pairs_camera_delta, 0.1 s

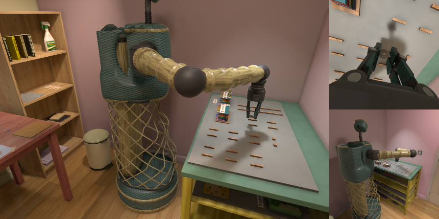R 479 24 1113, 1 90 43, 94 14 -30, 25. Base. Camera 632, 0 -90 -43

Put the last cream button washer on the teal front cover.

position x=-28 y=-19 z=+43 rotation rx=+0.4 ry=-0.2 rz=+0.3 grip=-8 | base forward=+0 left=+0 turn_left=+0.0
